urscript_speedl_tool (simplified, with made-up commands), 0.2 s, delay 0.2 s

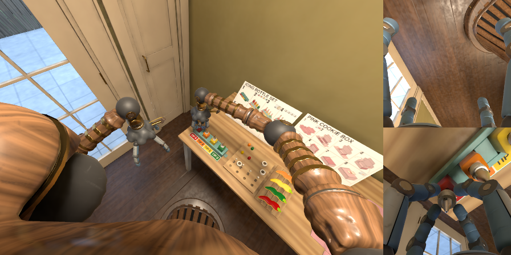R 59 826 581, 1 100 0, -72 1 -69, 39, tips 0 -29 179, 29 0 179, 0 29 179, -29 0 179. L -228 667 341, 0 100 -1, 96 0 -29, 195, tips 0 110 179, 110 0 179, 0 -110 179, -110 0 179. Base. Camera 935, 0 83 56, 100 0 0

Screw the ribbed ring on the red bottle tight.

right: speedl(in_tool([0.000, 0.000, 0.000, 0.00, 0.00, 0.00]), a=5)
right: rq_move(205)
right: set_thumb([0.000, 0.000, 0.000])
right: set_index([-0.005, 0.000, 0.000])
right: set_middle([0.000, -0.005, 0.000])
right: set_ring([0.005, 0.000, 0.000])
left: speedl(in_tool([0.000, 0.000, 0.000, 0.00, 0.00, 0.00]), a=5)
left: rq_move(0)
left: set_thumb([0.000, 0.000, 0.000])
left: set_index([0.000, 0.000, 0.000])
left: set_middle([0.000, 0.000, 0.000])
left: set_ring([0.000, 0.000, 0.000])
set_base([0.000, 0.000, 0.00])
